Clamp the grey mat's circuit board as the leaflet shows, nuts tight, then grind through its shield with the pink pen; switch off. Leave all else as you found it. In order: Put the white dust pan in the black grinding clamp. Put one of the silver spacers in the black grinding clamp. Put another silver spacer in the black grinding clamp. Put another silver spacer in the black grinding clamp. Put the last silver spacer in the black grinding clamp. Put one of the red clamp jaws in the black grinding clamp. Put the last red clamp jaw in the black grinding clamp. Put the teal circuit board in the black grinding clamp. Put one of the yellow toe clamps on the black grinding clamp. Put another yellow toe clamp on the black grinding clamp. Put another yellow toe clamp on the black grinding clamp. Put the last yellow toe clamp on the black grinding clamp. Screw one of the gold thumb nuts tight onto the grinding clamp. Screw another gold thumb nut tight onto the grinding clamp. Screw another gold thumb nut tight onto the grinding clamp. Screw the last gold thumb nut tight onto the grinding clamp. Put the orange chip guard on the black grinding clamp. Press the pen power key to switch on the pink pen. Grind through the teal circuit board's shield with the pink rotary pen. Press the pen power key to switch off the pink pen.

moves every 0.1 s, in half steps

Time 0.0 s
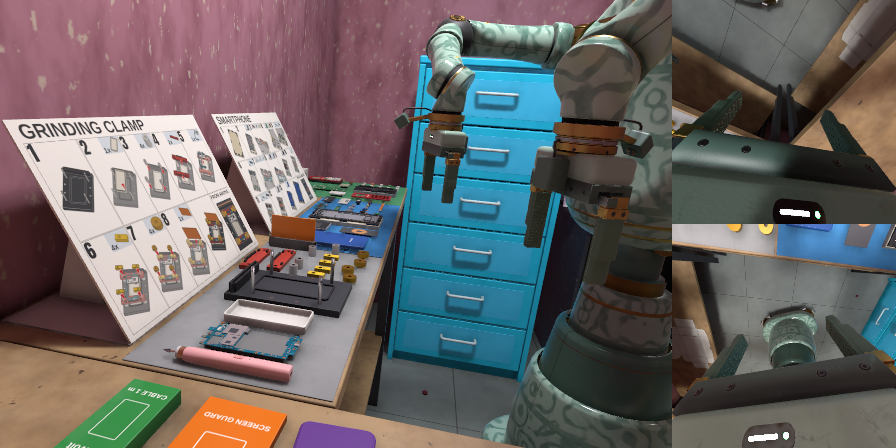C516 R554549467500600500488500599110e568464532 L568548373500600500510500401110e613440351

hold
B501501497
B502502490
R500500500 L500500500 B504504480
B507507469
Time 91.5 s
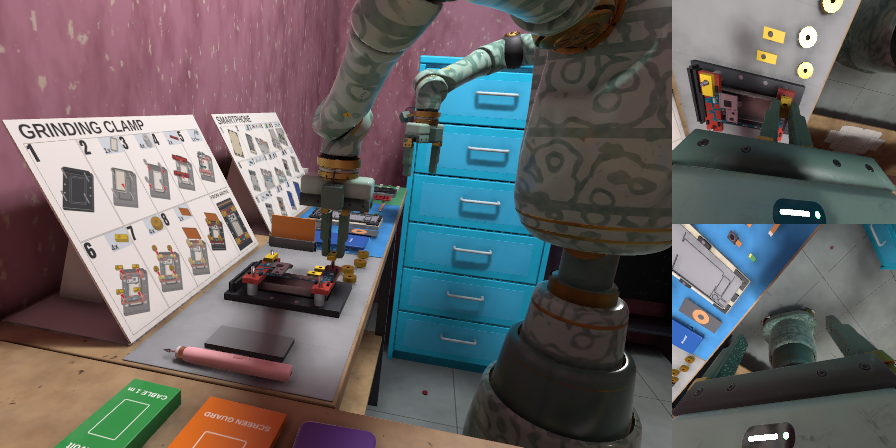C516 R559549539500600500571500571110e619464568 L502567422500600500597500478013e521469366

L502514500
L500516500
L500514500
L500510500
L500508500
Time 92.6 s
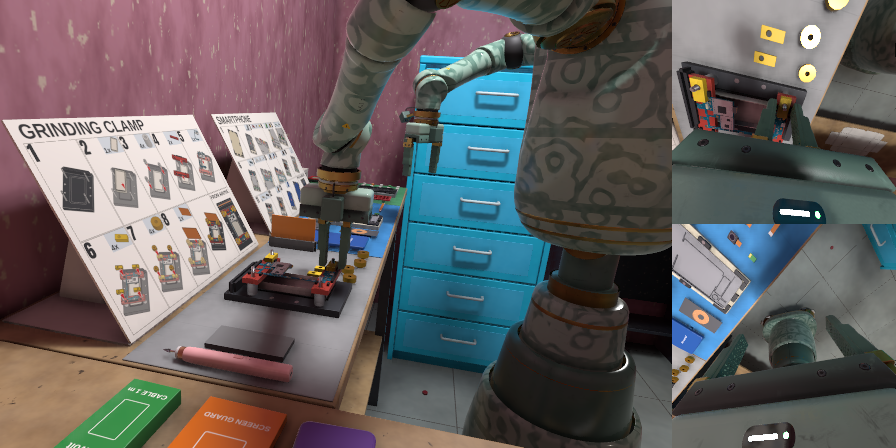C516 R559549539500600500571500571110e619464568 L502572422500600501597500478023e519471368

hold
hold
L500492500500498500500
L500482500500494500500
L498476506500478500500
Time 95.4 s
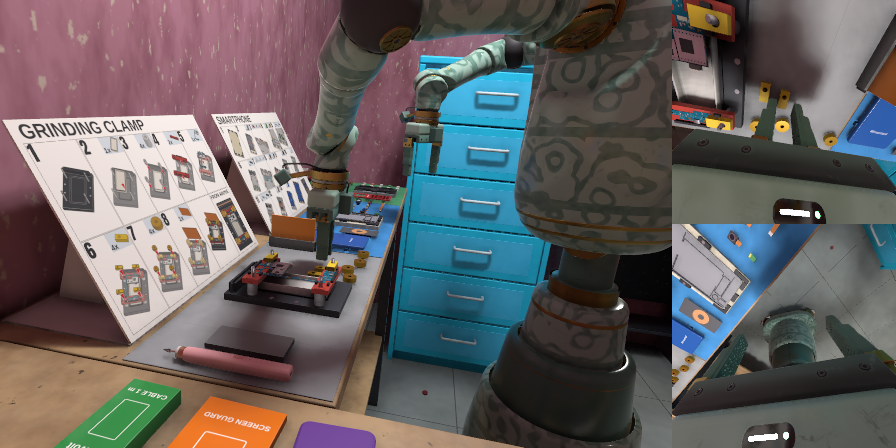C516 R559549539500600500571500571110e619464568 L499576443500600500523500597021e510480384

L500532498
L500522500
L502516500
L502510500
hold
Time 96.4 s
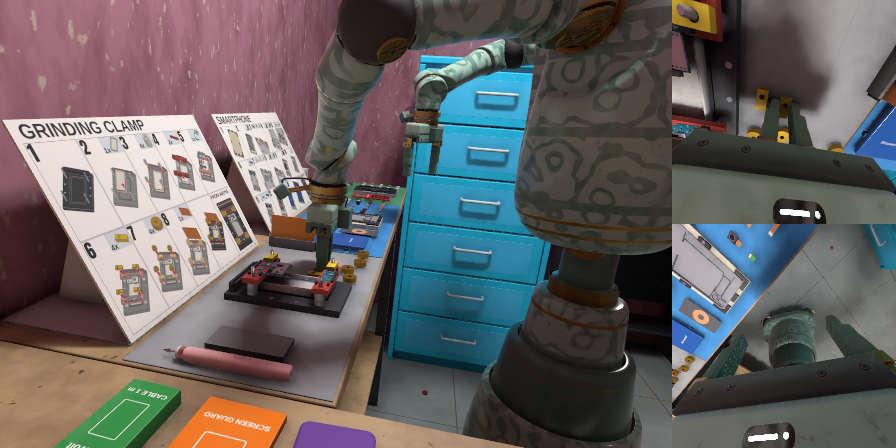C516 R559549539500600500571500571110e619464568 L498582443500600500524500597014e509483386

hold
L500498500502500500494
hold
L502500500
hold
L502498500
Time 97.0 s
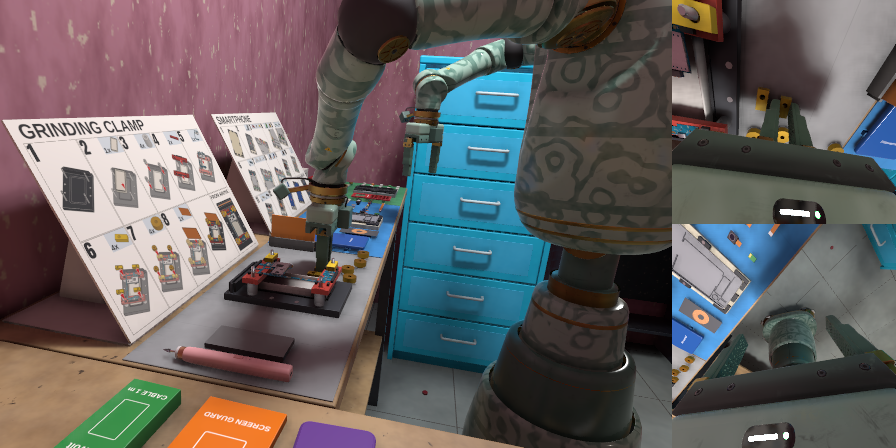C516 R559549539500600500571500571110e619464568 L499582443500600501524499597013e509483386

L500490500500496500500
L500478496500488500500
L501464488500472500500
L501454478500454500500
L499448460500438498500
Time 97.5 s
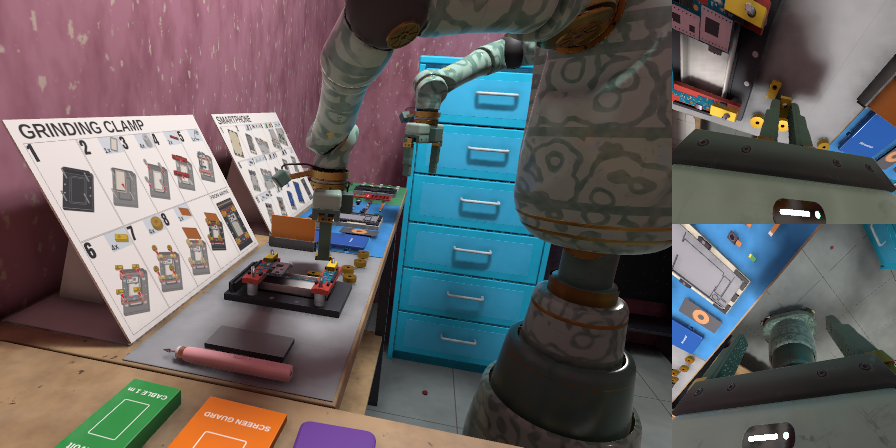C516 R559549539500600500571500571110e619464568 L498573439500600501497499600013e511479381

L500450444500428498500
L501456432500424500500
L501462426500424500500
L501470424500424498500
L501476422500424498500
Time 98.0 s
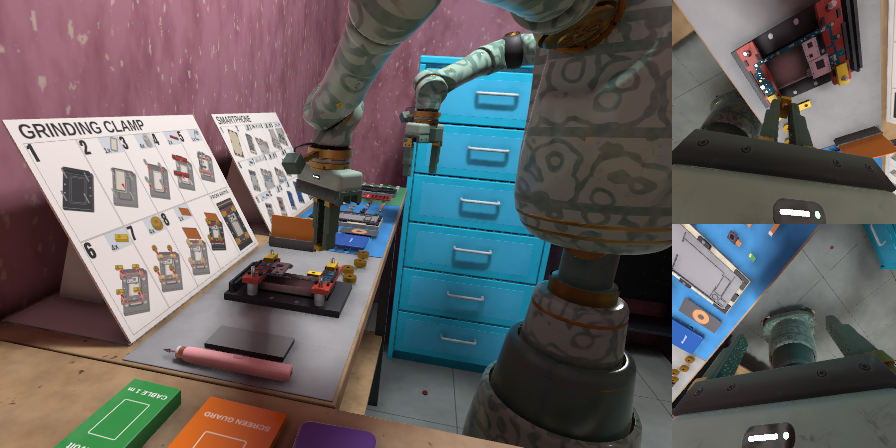C516 R559549539500600500571500571110e619464568 L498563420500600501432499573013e521468366

L501484420498424498500e545474455
L501494422498426500500
L500506438500438500500
L501516456500452500500
L500520476500474500500
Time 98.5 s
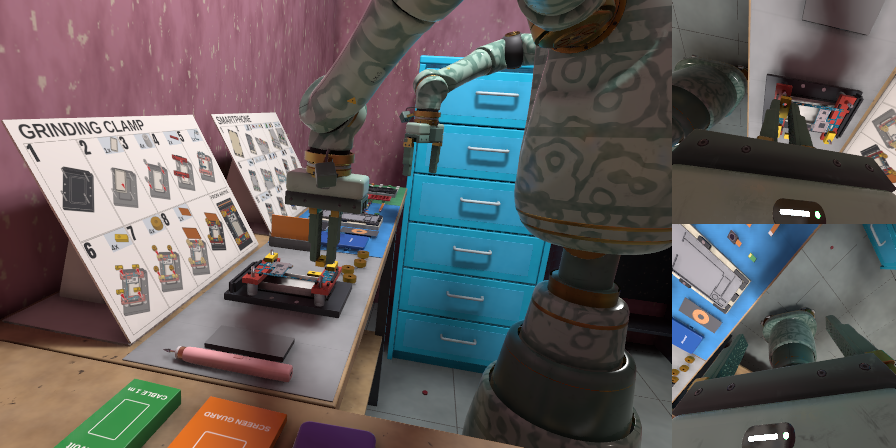C516 R559549539500600500571500571110e619464568 L498564404500600501403500525013e530463357

L499518492
L500510500500498500500
hold
hold
hold
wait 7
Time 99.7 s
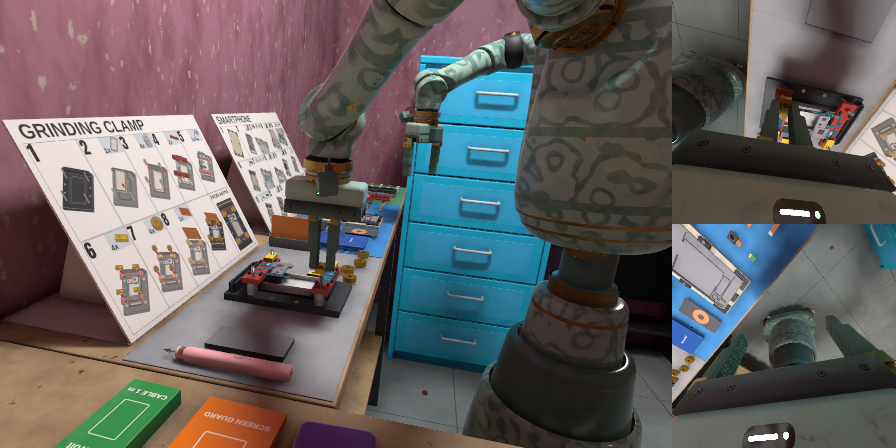C516 R559549539500600500571500571110e619464568 L498566404500600501403500524013e529464358

L502502502
L502506502498502500500
L502510500
L500512500
L500514500
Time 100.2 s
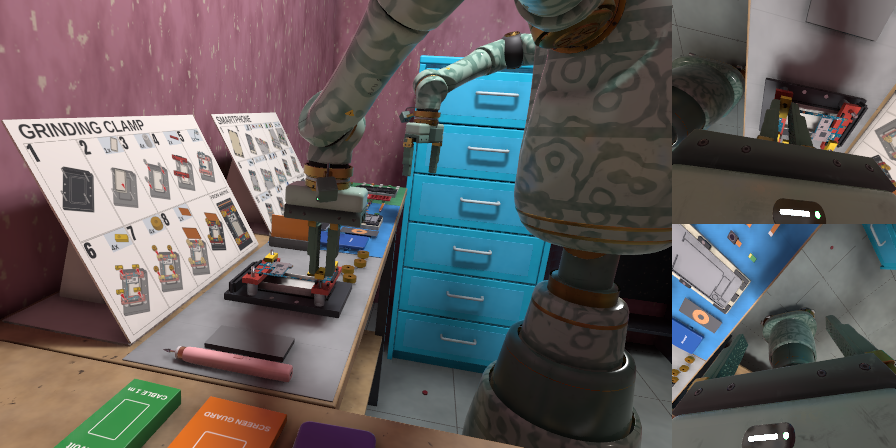C516 R559549539500600500571500571110e619464568 L498568404500600500403500524013e528464359

L502516500
L502514498
L500510498
L500508500
hold
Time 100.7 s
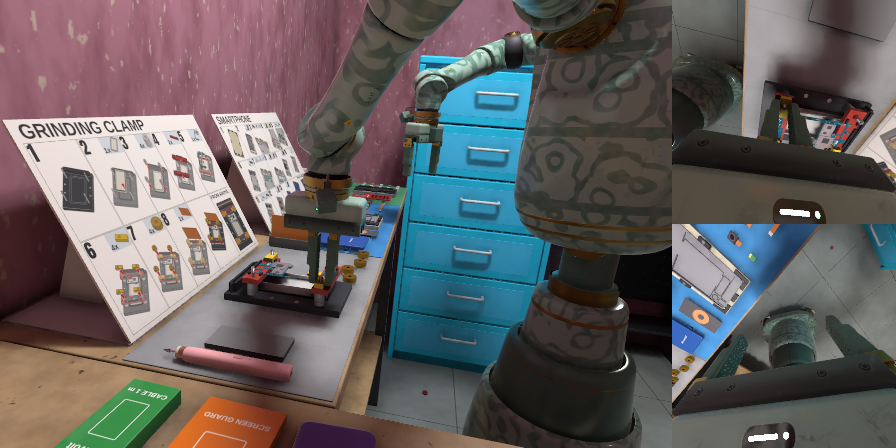C516 R559549539500600500571500571110e619464568 L498572404500600500403500524013e526466360

L502502500
hold
hold
hold
L500500500500500500510
L500500500500500500508
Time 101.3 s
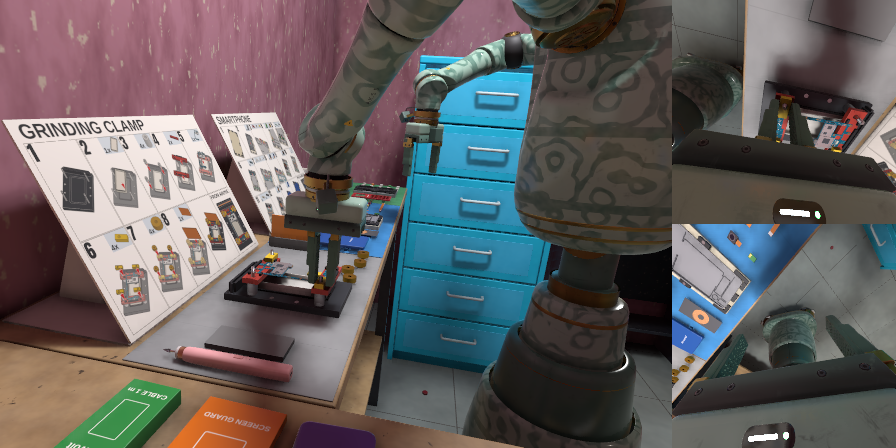C516 R559549539500600500571500571110e619464568 L498572404500600500403500524023e526466361

L500498500
L500488500500504500500
L500476504500510500500
L499470518500530500500
L498470534500554500500
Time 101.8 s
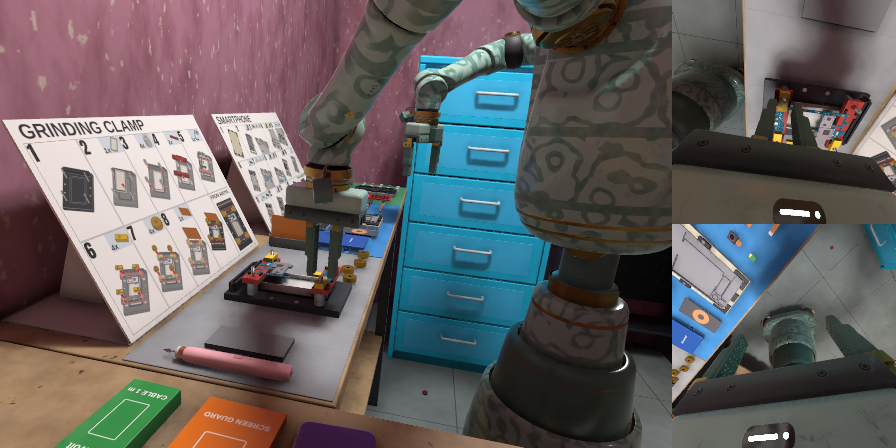C516 R559549539500600500571500571110e619464568 L498568405500600500406500535021e527465360

L497476548500568500500
L496486556500572500505
L496496560500574498500
L496500560500574500500
L496504560500574500500
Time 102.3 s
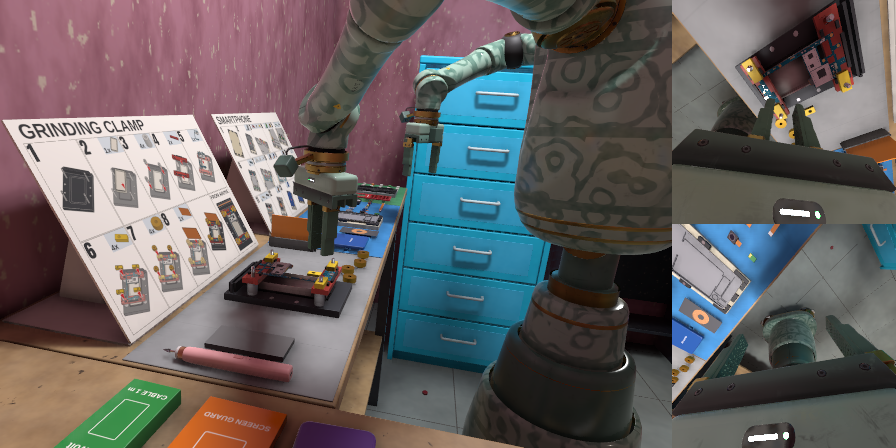C516 R559549539500600500571500571110e619464568 L497564420500600500449500586026e521468366

L496508560500574500500
L496516558500574500500
L496524554502572500500
L497528538502562500500
L497530522500546500500
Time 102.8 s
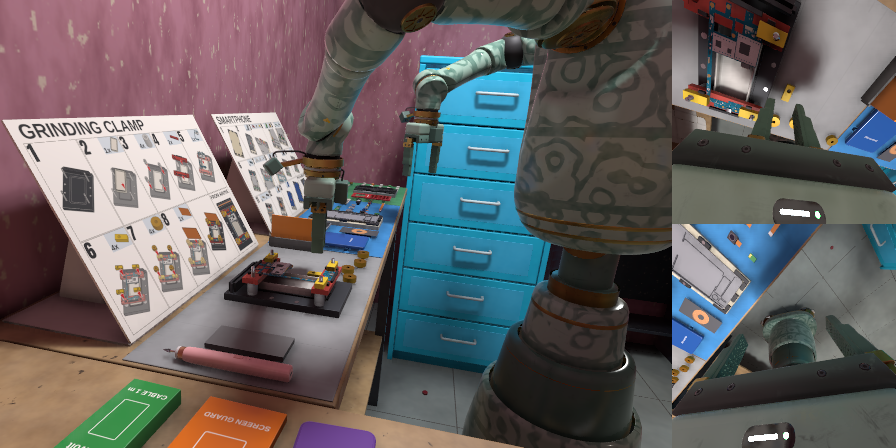C516 R559549539500600500571500571110e619464568 L496570435500600500513500599026e513476376

L501526508500524502500
L502520502500508502500
L500510500
hold
hold
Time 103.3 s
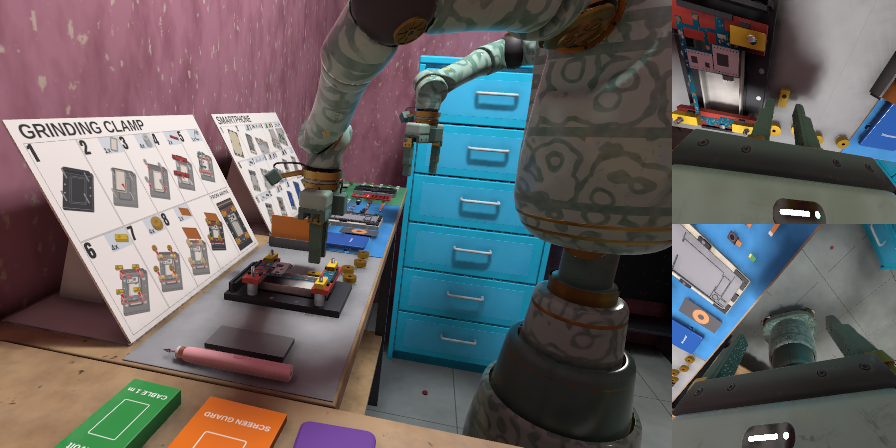C516 R559549539500600500571500571110e619464568 L495574436500600500524500597026e512478378

hold
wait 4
L500514500e495500508
L500530498500502500500
L500530500
L502524500
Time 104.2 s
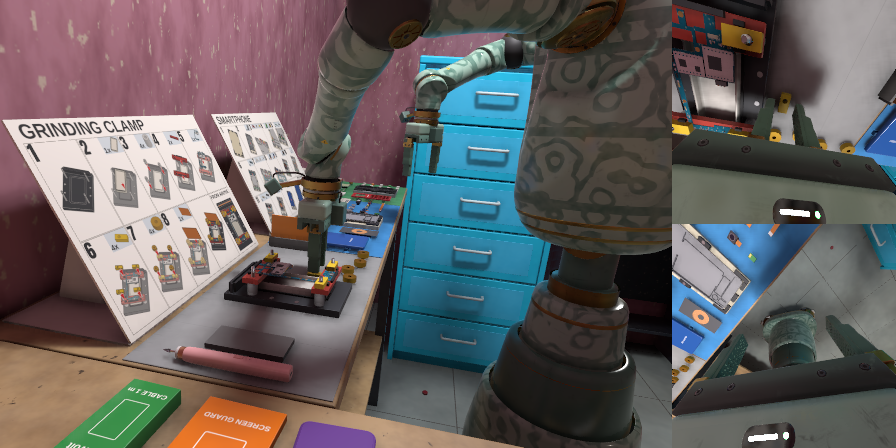C516 R559549539500600500571500571110e619464568 L495579436500600500524500597026e511479381

L502516500502500500500
L500510500
L500504500
hold
L500498500500500500483
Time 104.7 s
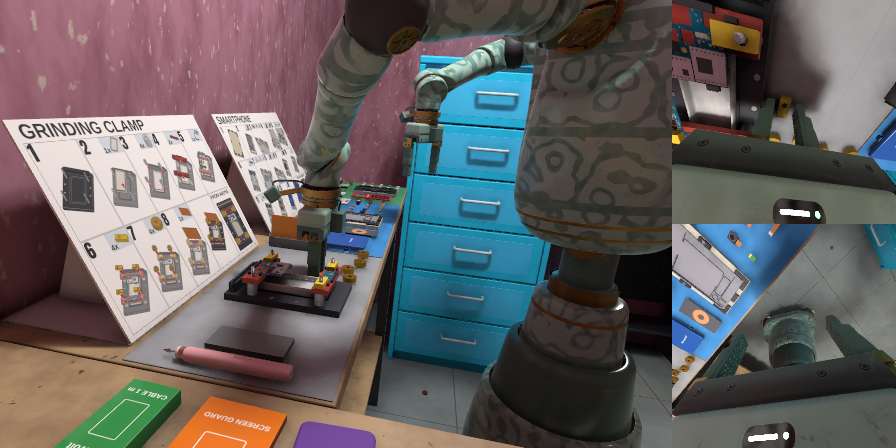C516 R559549539500600500571500571110e619464568 L495582436500600501524499597026e511481382

hold
hold
L502500498500500500495
hold
L500498500500500500494
hold
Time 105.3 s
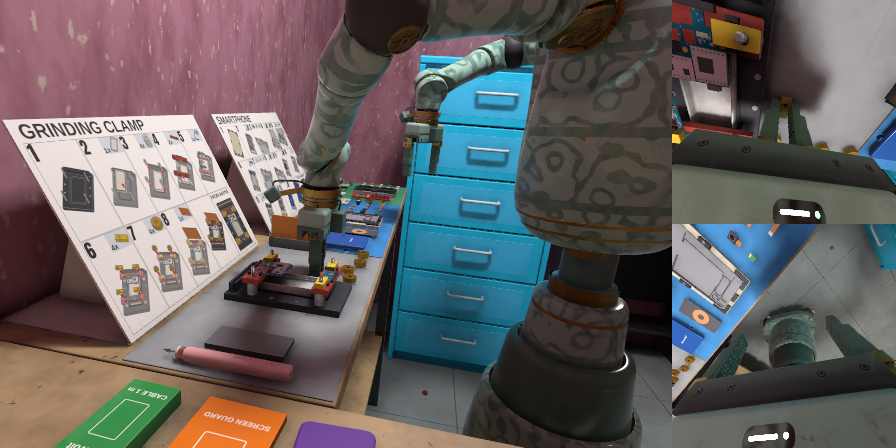C516 R559549539500600500571500571110e619464568 L495582436500600501524499597013e511481381

hold
hold
L502490500500496500500
L500480498500488500500
L495466492500472500500
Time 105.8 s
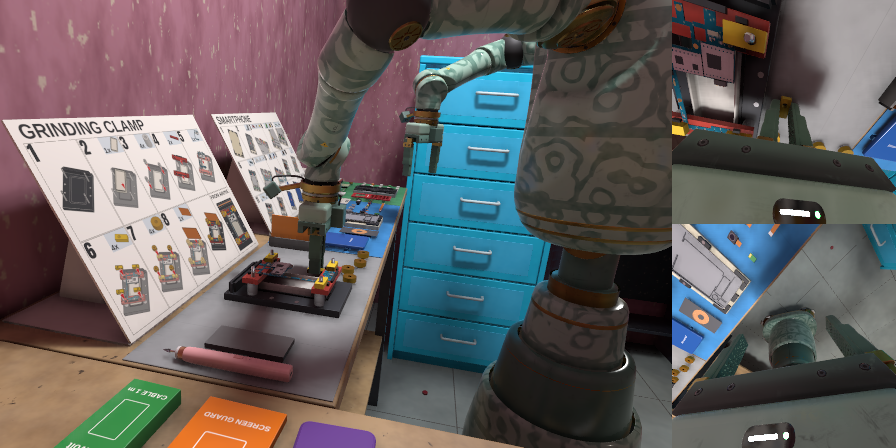C516 R559549539500600500571500571110e619464568 L495579435500600501518499598013e511480380

L489456487500454500500
L478450473500438500500
L467450462500426498500
L461454457500424498500
L457462451500424500500
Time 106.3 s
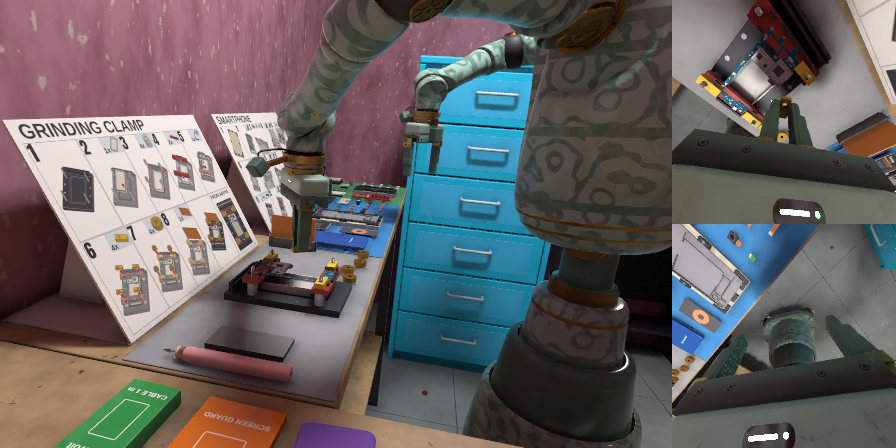C516 R559549539500600500571500571110e619464568 L487566427500600501456499590013e515473373

L454468449500424500500
L452476447500424500500
L450484445498424500500
L452490447498426500500
L463504456500438500500
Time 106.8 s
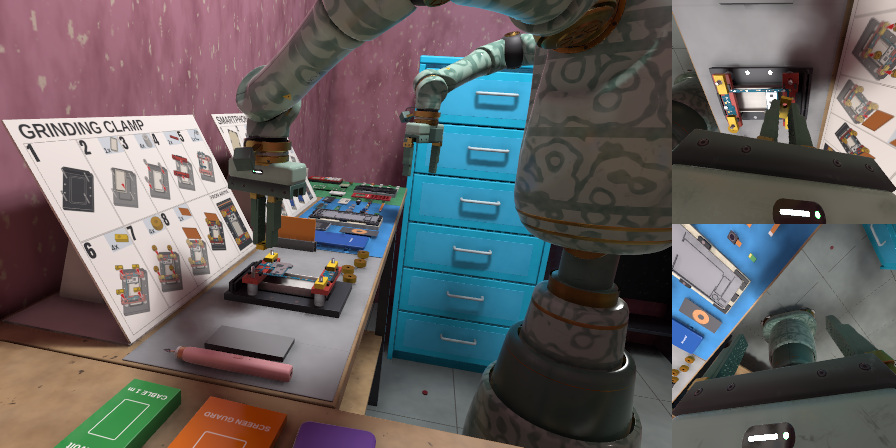C516 R559549539500600500571500571110e619464568 L474562413500600501408500540013e518470369

L474516470500452500500
L487520485500474500500
L498518496500492500500
L500510500
hold
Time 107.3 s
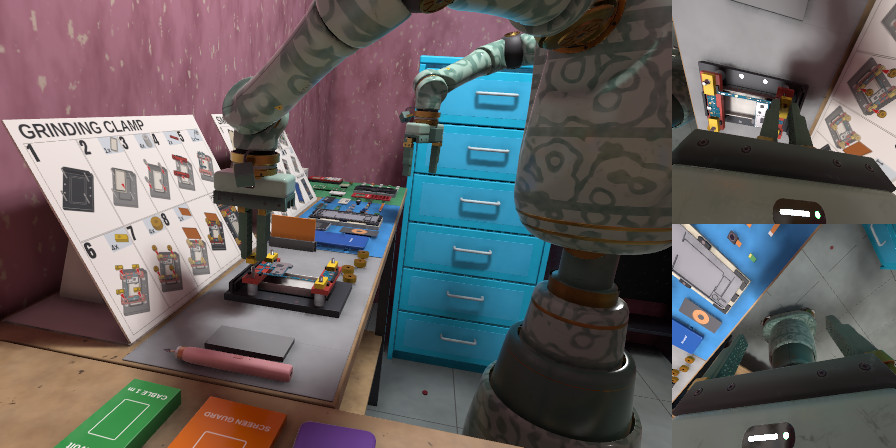C516 R559549539500600500571500571110e619464568 L471566410500600501403500524013e517471370

hold
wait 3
L502502498500498502500
L502506498500496502500
L502508498
L502512500
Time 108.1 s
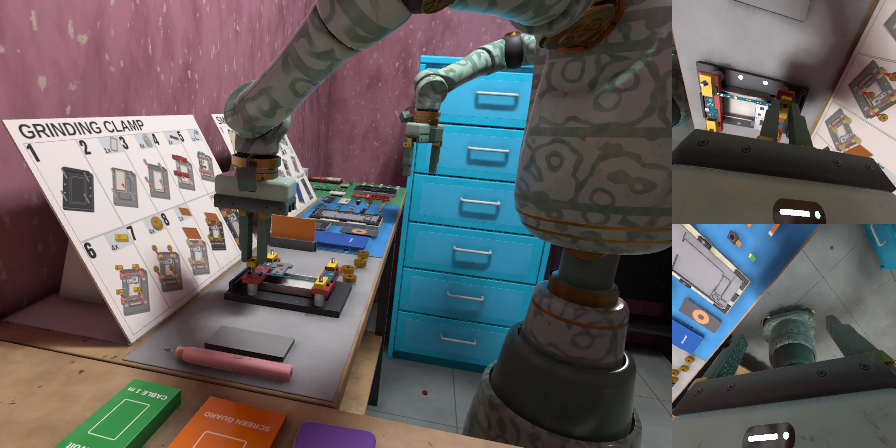C516 R559549539500600500571500571110e619464568 L472567410499600501403499522013e517471370

L502514500
L500516500
L500514500
L500510500
L500508500
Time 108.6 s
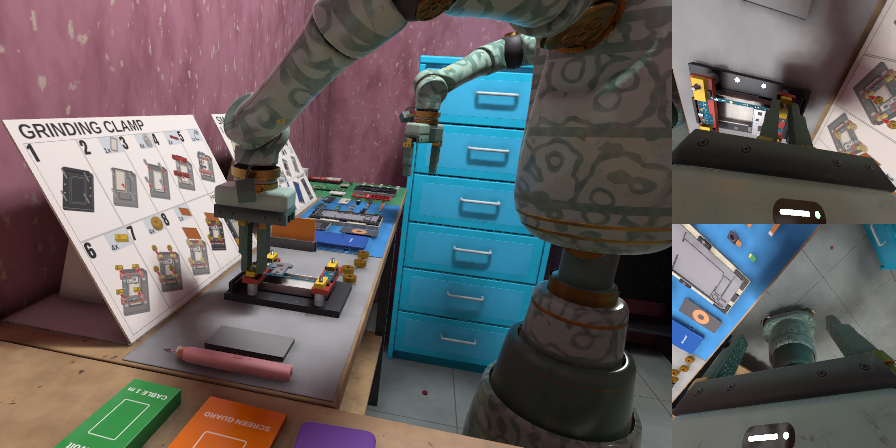C516 R559549539500600500571500571110e619464568 L471571410499600501403499522013e516473371

L502506500
hold
hold
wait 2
L500500500500500500510
L500500500500500500508
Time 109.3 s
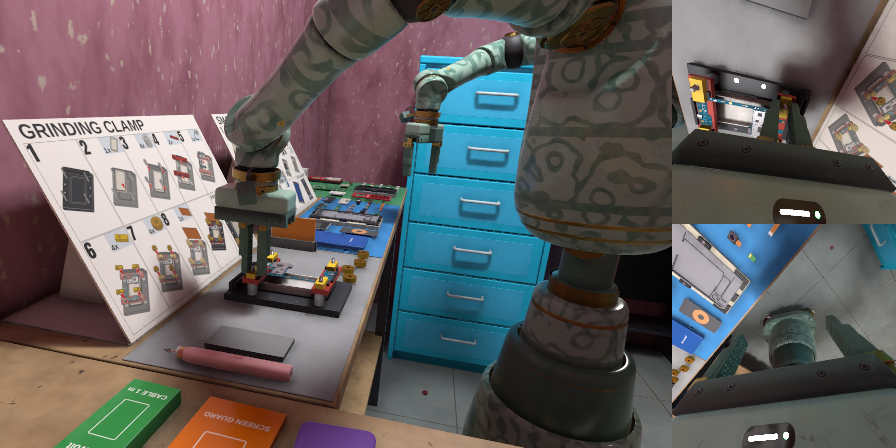C516 R559549539500600500571500571110e619464568 L472572410499600501403499522019e516473372

hold
hold
L502496500
L502482500
L504468502500502500500
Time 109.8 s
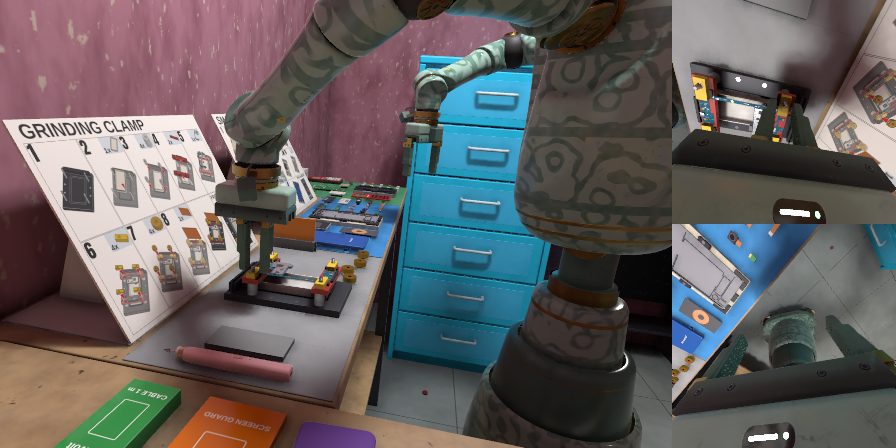C516 R559549539500600500571500571110e619464568 L472569410499600501403499522021e517473371

L527464514500510500500
L552466531500516500500
L575474541500522500500
L590486550500526498515
L594498554500526498500
